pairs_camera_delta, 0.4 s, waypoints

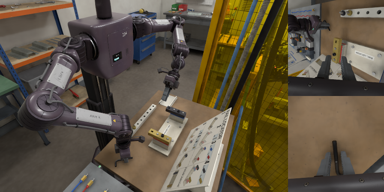R -95 323 825, 1 79 61, 20 60 -78, 21. L 114 15 881, -37 93 -5, 37 20 91, 22. Base. Camera 772, 0 -79 -61

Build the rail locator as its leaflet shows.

R: position x=+0 y=-2 z=-1 rotation rx=+0.4 ry=+0.7 rz=+0.3 grip=-21 | L: position x=+0 y=+0 z=+0 | base forward=+0 left=+0 turn_left=+0.0
